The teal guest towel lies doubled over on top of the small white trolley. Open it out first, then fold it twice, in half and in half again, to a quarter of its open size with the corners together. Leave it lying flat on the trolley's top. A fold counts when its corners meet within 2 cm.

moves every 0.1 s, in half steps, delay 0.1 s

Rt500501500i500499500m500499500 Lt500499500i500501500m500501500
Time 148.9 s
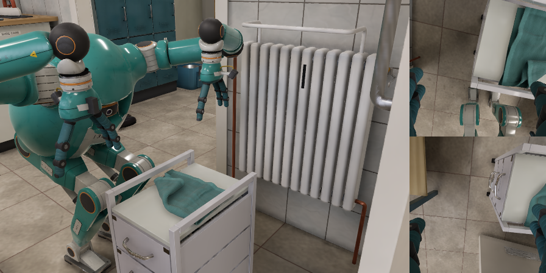C523 R434582417501600499552500585126t500425646i512574647m488574647e362542415 L501589510500600500448500415126t500575645i512426647m488426647e521551580

R508506510t500509500i500491500m500491500 L504502498500496500500t500491500i500509500m500509500
R520512523500502500500t500512500i500488500m500488500 L511502496500488500500t500488500i500512500m500512500e498484505
R530520534500504500500t500511500i500489500m500489500 L518504495500480500500t500489500i500511500m500511500e498478508
R534522538500504500500t500508499i500490499m500490499 L519504494500478500500t500492500i500511500m500511500e498486505
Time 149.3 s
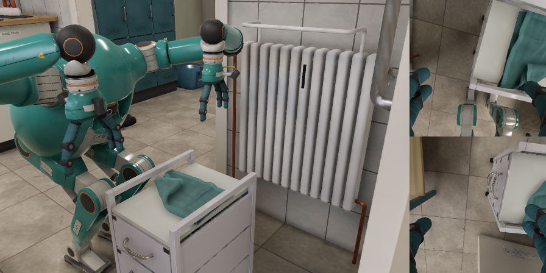C523 R437584421501600499553500585111t500435646i512563647m488563647e364542415 L503590510500600500453500412112t500565646i512436647m488436647e521550580

R539524542500504500500t500506500i500489500m500489500 L521506493500476500500t500493500i500511500m500511500e499496498
R541526546500504500500t500506500i500489500m500489500 L525506491500474500500t500494500i500511500m500511500e501506497
R544528547500504500500t500506500i500488500m500488500 L525506491500474500500t500494500i500504500m500504500e500502496
R545530549500504500500t500507500i500489500m500489500 L525506491500472500500t500494500i500504500m500504500e500504496
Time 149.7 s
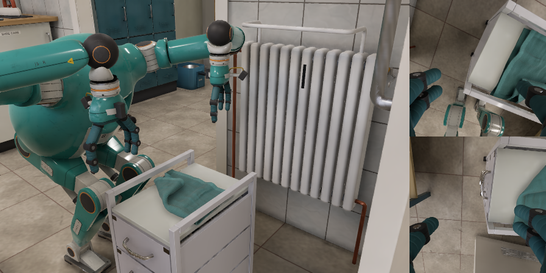C523 R445590430501600499556500583090t500443646i512551647m488551647e373542414 L508591508500600500470500405090t500556646i512449647m488449647e521549580

R546530550500506500500t500508500i500489500m500489500 L523506492500470500500t500499500i500501500m500501500e500502500
R547530552500506500500t500509500i500488500m500488500 L521508493500470500500t500495501i500508500m500508500
R547530552500504500500t500509500i500488500m500488500 L521508493500472500500t500499500i500502500m500502500
R547530549500504500500t500509500i500488500m500488500 L519508494500472500500t500497500
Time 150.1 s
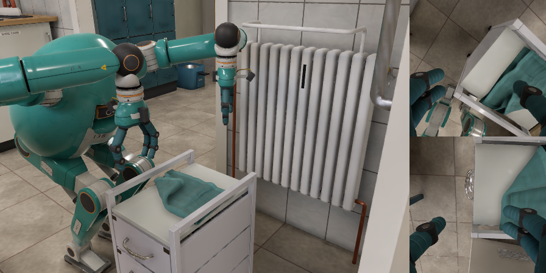C523 R456596441500600499559501581067t500453646i512537647m488537647e386542413 L513592506500600500492500400082t500552647i512453647m488453647e521549580

R546530548502504499500t500508500i500488500m500488500 L516508496499474498500t500487499i500508500m500508500
R544528547502504499500t500511500i500494500m500494500 L512508498499474498500t500498499i500499500m500499500
R544528547t500512500i500495500m500495500e561500517 L509508500500472500500
R546532548500504500500t500512500e561502517 L509508500500472500500
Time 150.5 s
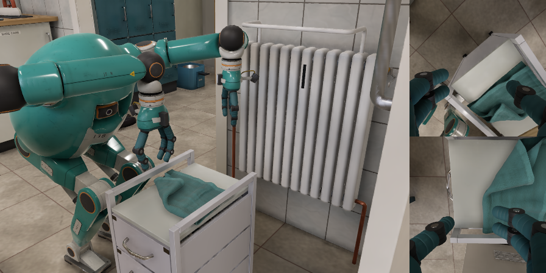C523 R466603452500600500561500579044t500464646i512525647m488525647e400544415 L516594505500600500513500401073t500546646i512456647m488456647e521550579

R547532549499504498500t500503499i500495499m500495499 L508508498500472500500
R547534549t500513496i500489497m500489497 L506510499500472500500
R550534550500502500500t500505499i500497499m500497499 L506510499500472500500
R549534548500504500500t500513497i500493498m500493498 L506510499500472500500
